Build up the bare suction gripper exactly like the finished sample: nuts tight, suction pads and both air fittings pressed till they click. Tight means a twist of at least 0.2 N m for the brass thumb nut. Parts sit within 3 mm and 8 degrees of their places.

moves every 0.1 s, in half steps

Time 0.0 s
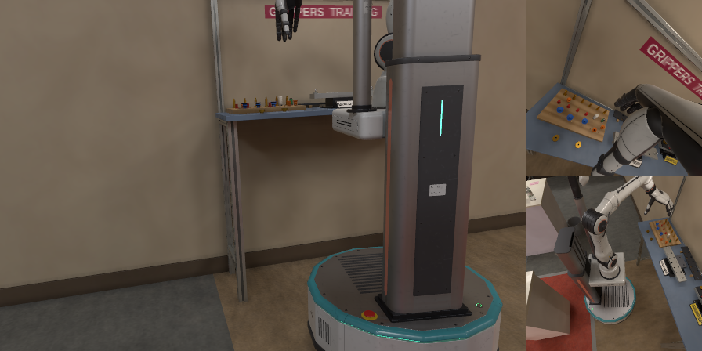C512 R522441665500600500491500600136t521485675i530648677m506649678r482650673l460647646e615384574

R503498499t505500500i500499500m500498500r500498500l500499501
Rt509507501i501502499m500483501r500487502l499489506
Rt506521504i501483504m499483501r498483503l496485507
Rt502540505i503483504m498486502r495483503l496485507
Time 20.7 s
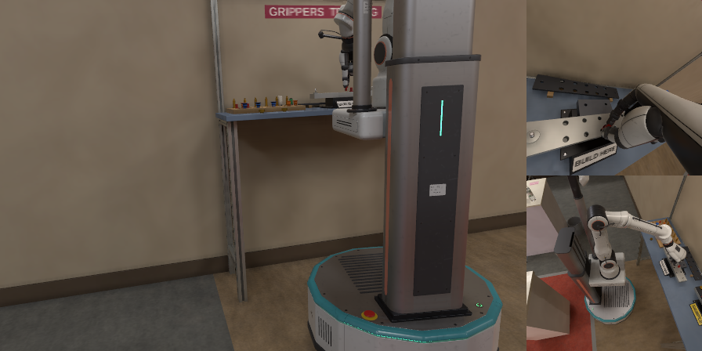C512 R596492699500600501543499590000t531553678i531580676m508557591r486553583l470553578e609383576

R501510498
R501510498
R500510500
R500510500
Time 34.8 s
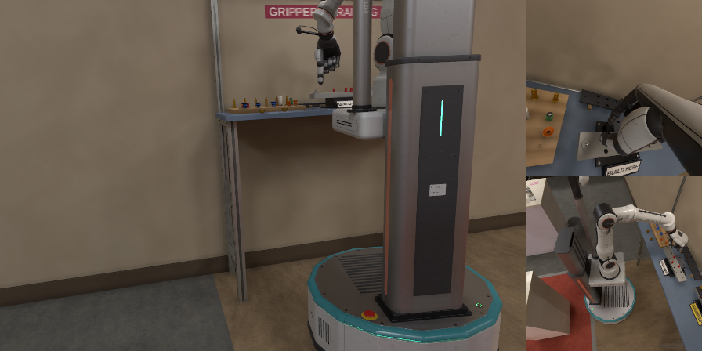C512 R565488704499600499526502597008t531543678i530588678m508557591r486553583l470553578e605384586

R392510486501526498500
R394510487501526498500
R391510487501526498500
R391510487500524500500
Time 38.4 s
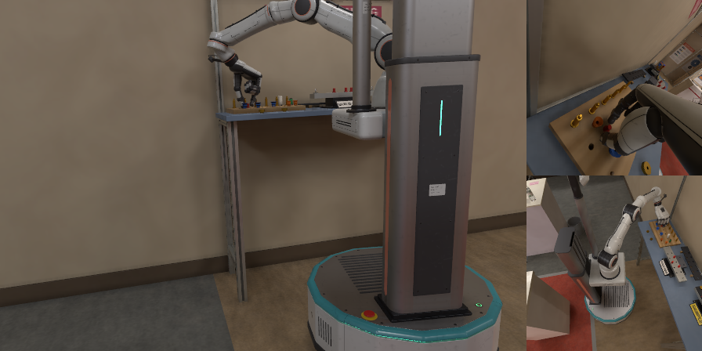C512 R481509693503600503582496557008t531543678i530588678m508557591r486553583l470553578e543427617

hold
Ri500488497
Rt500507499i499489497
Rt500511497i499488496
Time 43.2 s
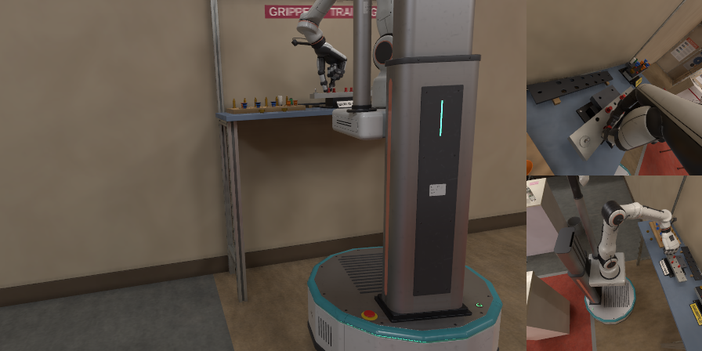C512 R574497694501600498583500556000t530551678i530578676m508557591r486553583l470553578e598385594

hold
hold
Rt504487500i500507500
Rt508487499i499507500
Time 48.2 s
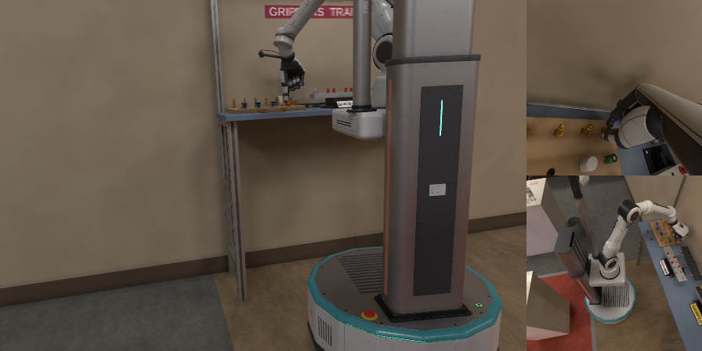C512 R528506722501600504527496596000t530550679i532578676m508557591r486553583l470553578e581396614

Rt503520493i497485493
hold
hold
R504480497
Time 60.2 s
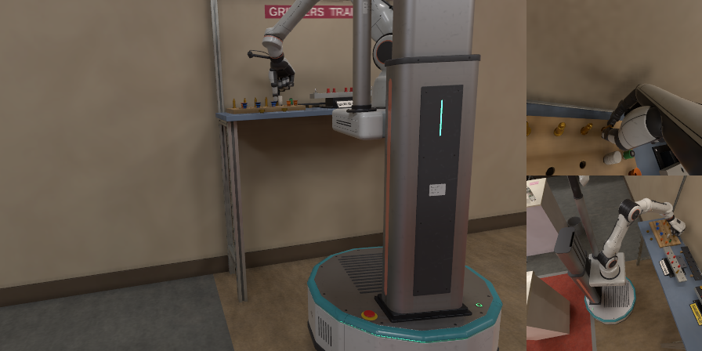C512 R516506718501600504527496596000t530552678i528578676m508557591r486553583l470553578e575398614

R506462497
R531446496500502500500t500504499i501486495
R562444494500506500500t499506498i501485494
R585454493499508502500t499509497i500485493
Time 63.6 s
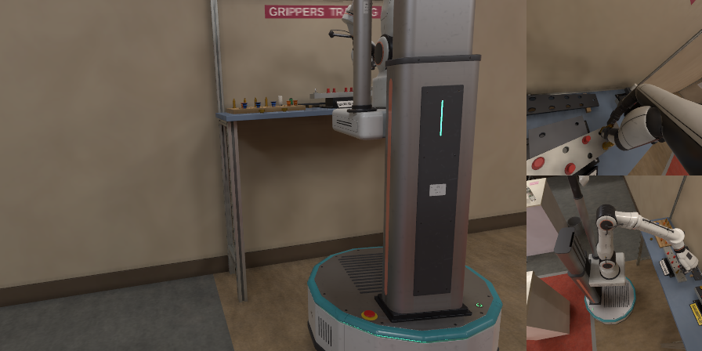C512 R614489713503600503558496581000t531552677i529579676m508557591r486553583l470553578e608384587

R502510501496500500500
R500510500
R501510498
R501510498
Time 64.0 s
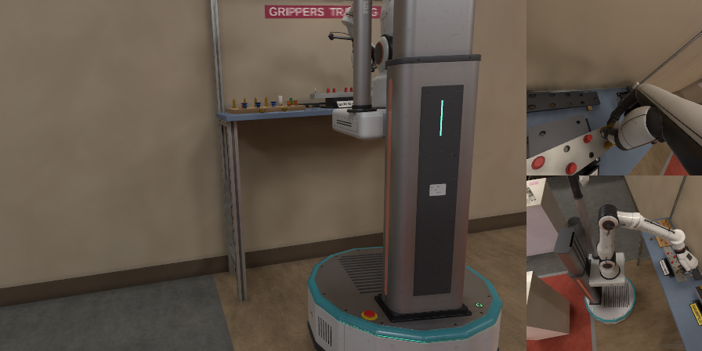C512 R614491713503600500558498581000t531552677i529579676m508557591r486553583l470553578e608384589

R501510498
R501510498
R501510498
hold
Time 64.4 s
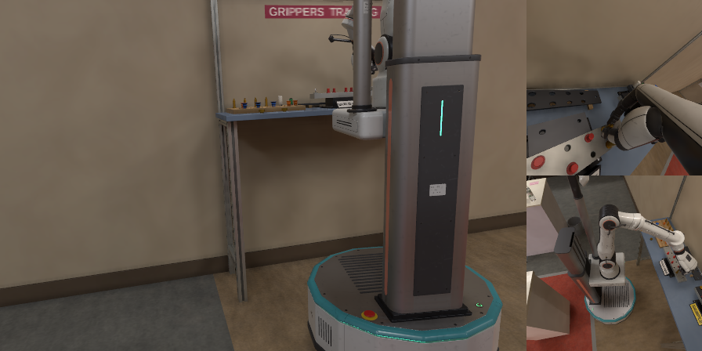C512 R615494713503600501558498581000t531552677i529579676m508557591r486553583l470553578e608384590

hold
hold
Rt504487500i499507500
Rt507487499
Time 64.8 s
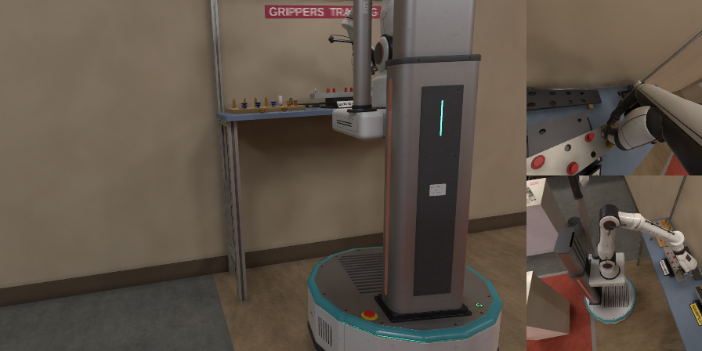C512 R615494713503600501558498581000t532552677i529580676m508557591r486553583l470553578e608384590

Rt510488498i498507500
R500500500t503490499i499507500
Rt496500501i501505501
Rt492503501i502502501
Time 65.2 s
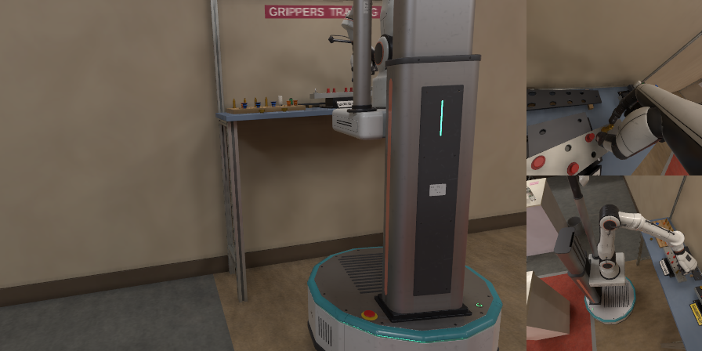C512 R614494713503600501558498581014t538538676i528589676m508557591r486553583l470553578e608384591

R501498498t493505501i502499502
Rt496504500
hold
hold
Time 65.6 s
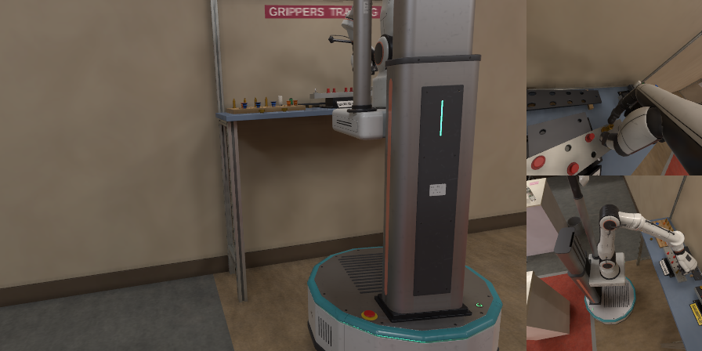C512 R614494713503600501558498581007t531544677i530588678m508557591r486553583l470553578e608384591

hold
R501480498
R496460498
R478442499
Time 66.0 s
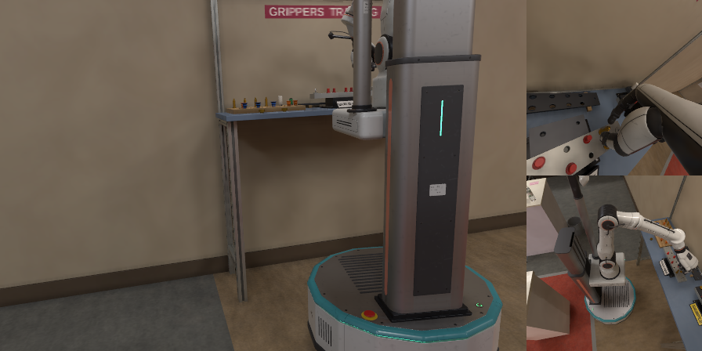C512 R614488713503600501558498581007t531544677i530588678m508557591r486553583l470553578e608384588

R454440501
R425458501
R402484502
R390502503
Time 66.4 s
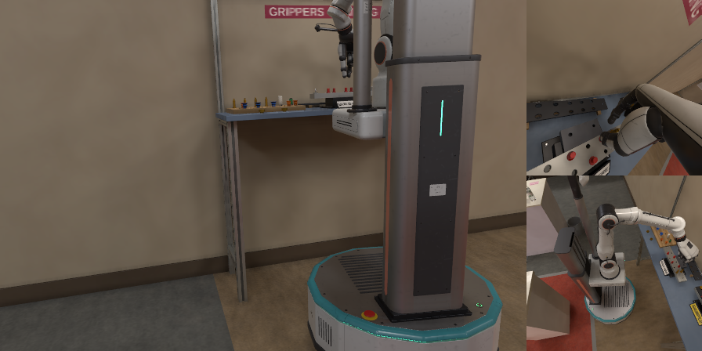C512 R596481713503600501558497581007t531544677i530588678m508557591r486553583l470553578e606384588

R388508502
R391510501
R392510504
R390510503501498503500
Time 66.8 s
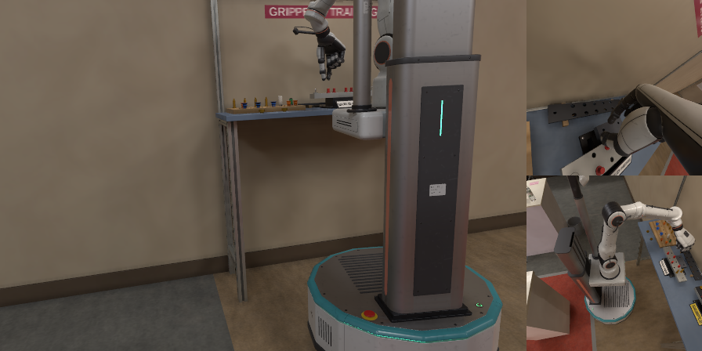C512 R572483714503600501558497581007t531544677i530588678m508557591r486553583l470553578e601385595

R393510502
R391508501
R394508503502500501500
R394508503
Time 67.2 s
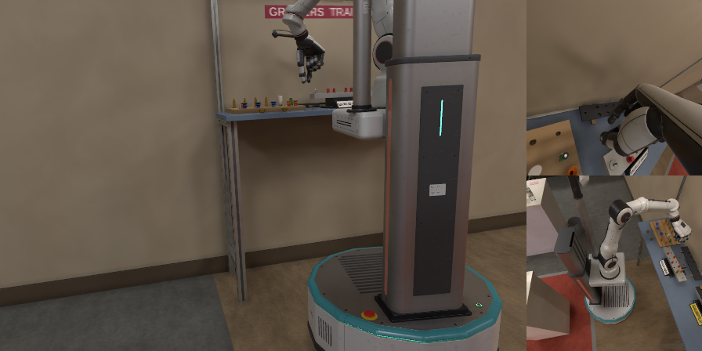C512 R548485714504600503558496581007t531544677i530588678m508557591r486553583l470553578e591389602

R393510502
R394508503
R393508502
R395510501
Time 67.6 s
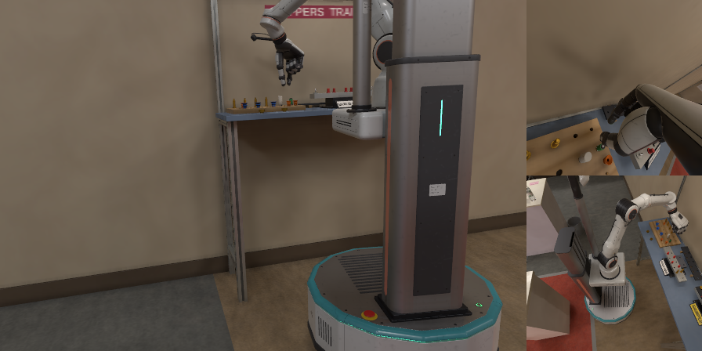C512 R525487714504600503558496581007t531544677i530588678m508557591r486553583l470553578e579395610

R395514501
R402522502
R413532501504498502500
R445538500
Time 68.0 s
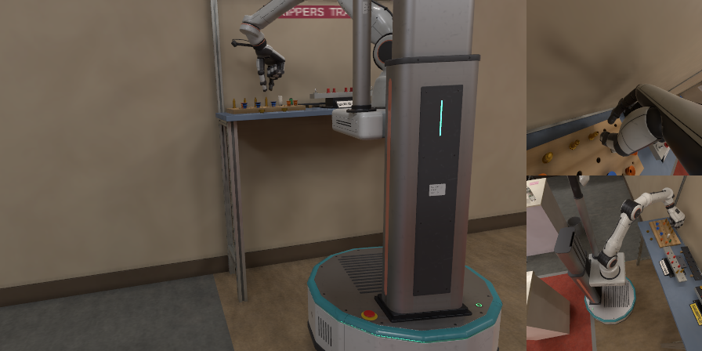C512 R504494714504600504558495581007t531544677i530588678m508557591r486553583l470553578e565405616

R480534499501500503500
R498520499
hold
hold
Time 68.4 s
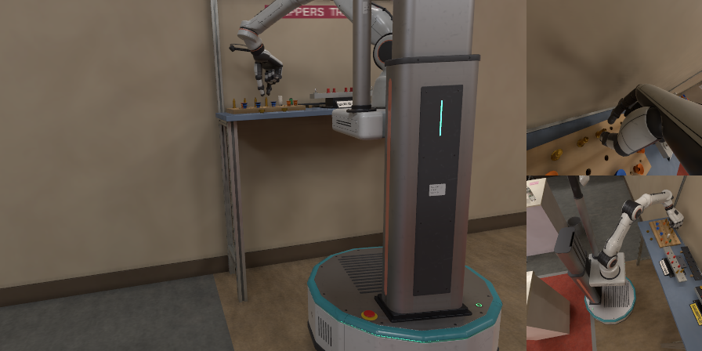C512 R503497714503600504558495581007t531544677i530588678m508557591r486553583l470553578e562407617

hold
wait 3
R504496497
hold
hold
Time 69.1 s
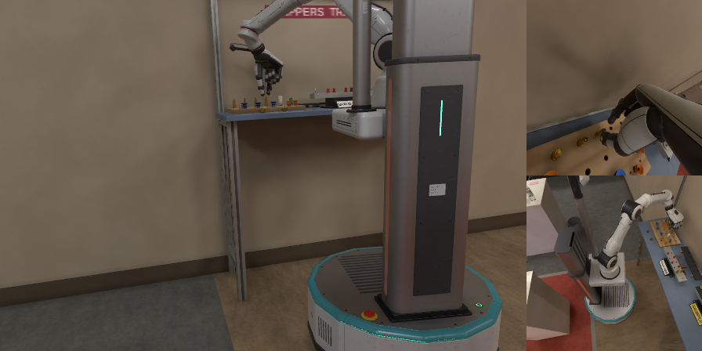C512 R503497714503600504558495581007t531544677i530588678m508557591r486553583l470553578e563407617

hold
R503508499
R503520499
R504528497
R501530498
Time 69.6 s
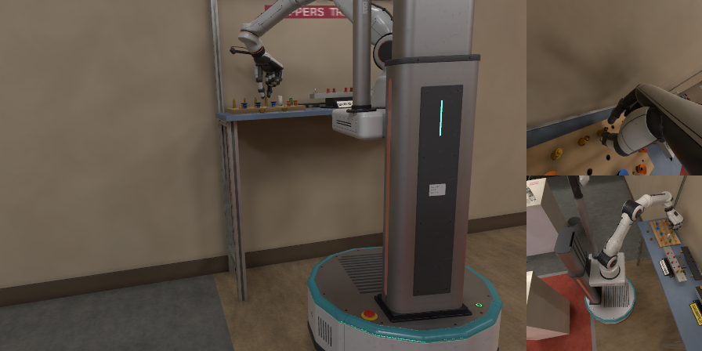C512 R503501714503600503558495581007t531544677i530588678m508557591r486553583l470553578e562408618

R501528498
R502522496
R504510497
hold
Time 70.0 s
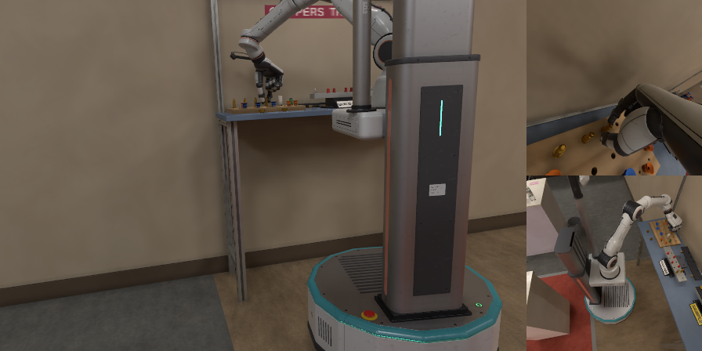C512 R503507714503600503558495581007t531544677i530588678m508557591r486553583l470553578e561409619

hold
hold
Rt499511500i500487497
hold
Ri500487497
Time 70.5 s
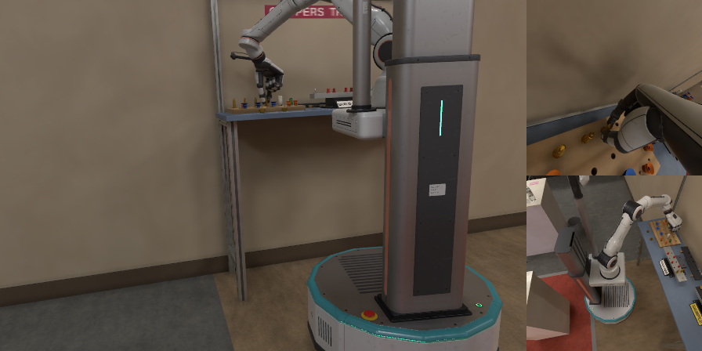C512 R503506714503600504558495581000t530550678i530580676m508557591r486553583l470553578e561409619

R501498498t500507499i499487495
Rt500511498i499485494
Rt500516496i499485493
Rt500522494i499485493
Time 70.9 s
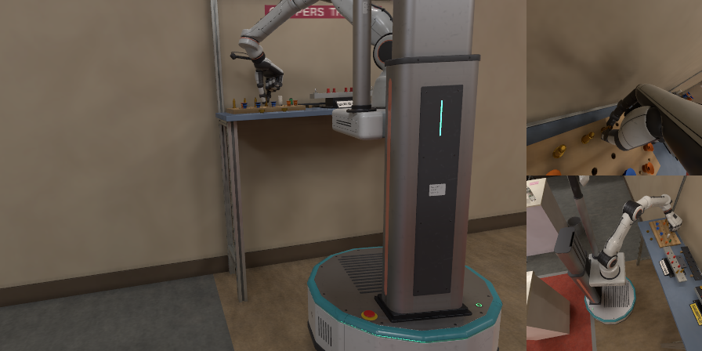C512 R503506714503600504558495581000t529549679i530576676m508557591r486553583l470553578e561409619

Rt502526492
Rt504527491
hold
hold
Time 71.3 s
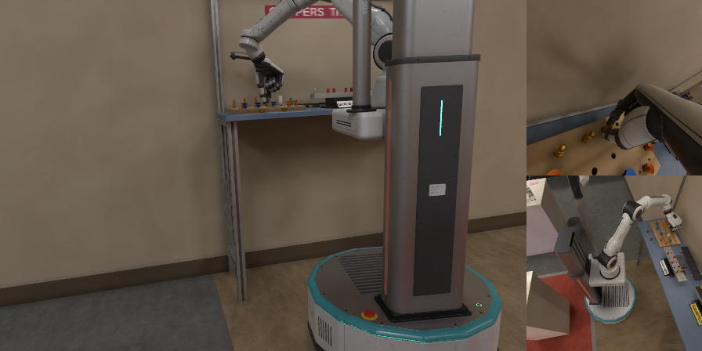C512 R503506714503600503558496581000t529552678i531579676m508557591r486553583l470553578e561409619

R503478499
R508458498
R534444496
R565444494
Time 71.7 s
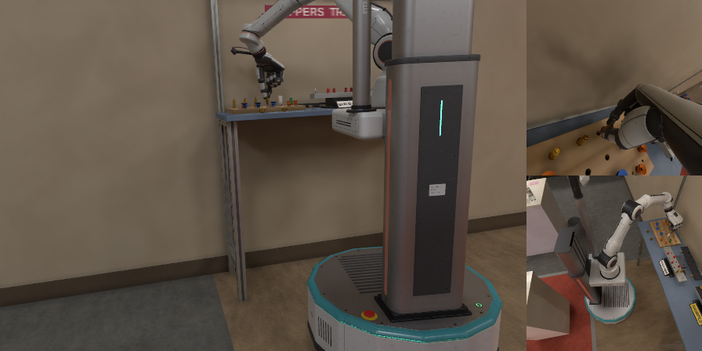C512 R506500714503600504558495581000t529553678i531579676m508557591r486553583l470553578e564406617

R589452491
R601466488
R609474488500500500500
R609478488
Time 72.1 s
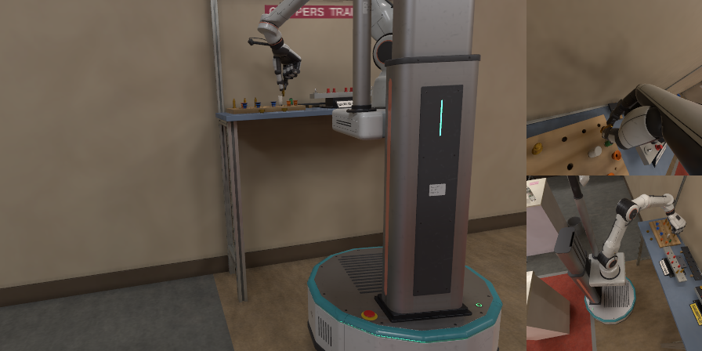C512 R527492713502600504558496582000t529553678i531579676m508557591r486553583l470553578e579395609

R607480487
R609480488
R610478488
R608480489
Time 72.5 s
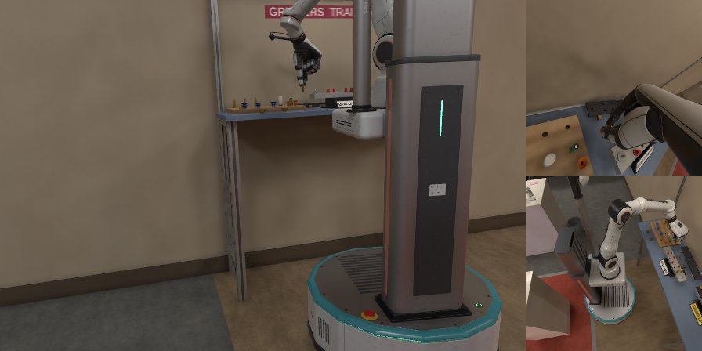C512 R550488711502600504558496582000t529553678i531579676m508557591r486553583l470553578e592388601

R608480489
R609480488
R609482488
R606486488
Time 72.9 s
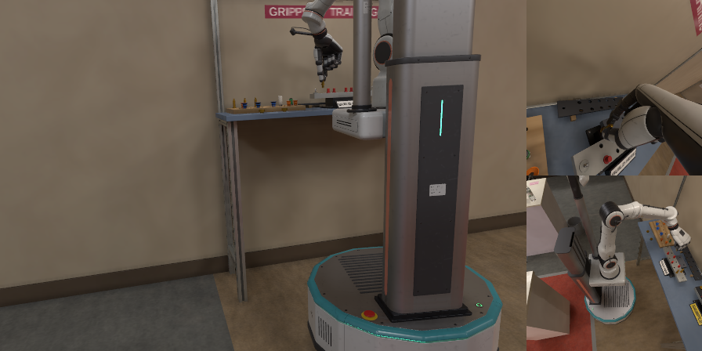C512 R573484709502600504558496582000t529553678i531579676m508557591r486553583l470553578e602384591

R603494489
R593504491
R563518493
R531526496
